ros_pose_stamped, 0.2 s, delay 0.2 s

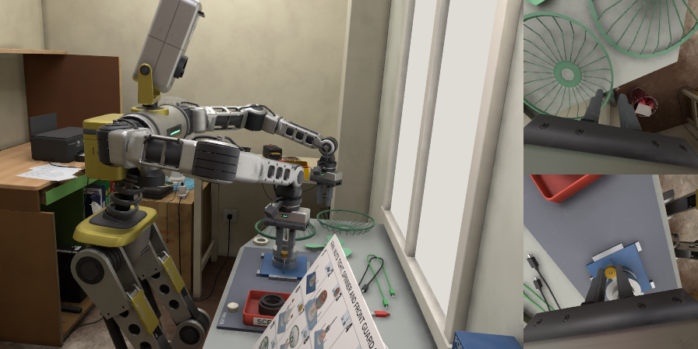R 450 -99 83, 0 0 -100, -98 17 0, 19. L 540 404 73, 0 0 -100, -82 58 0, 28. Base. Camera 544 -1234 579, -14 96 -25, 99 16 4
right_pose: {position: {x: 0.4496, y: -0.0992, z: 0.0830}, orientation: {x: -0.643, y: 0.766, z: 0.001, w: 0.001}}
right_gripper: {position: 0.0188}
left_pose: {position: {x: 0.5397, y: 0.4041, z: 0.0731}, orientation: {x: -0.460, y: 0.888, z: 0.001, w: 0.002}}
left_gripper: {position: 0.0278}
base: {forward: 0.0000, left: 0.0000, turn_left: 0.000}

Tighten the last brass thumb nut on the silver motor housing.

right_pose: {position: {x: 0.4498, y: -0.1004, z: 0.0830}, orientation: {x: -0.662, y: 0.750, z: -0.001, w: -0.002}}
right_gripper: {position: 0.0338}
left_pose: {position: {x: 0.5396, y: 0.4041, z: 0.0730}, orientation: {x: -0.460, y: 0.888, z: 0.001, w: 0.002}}
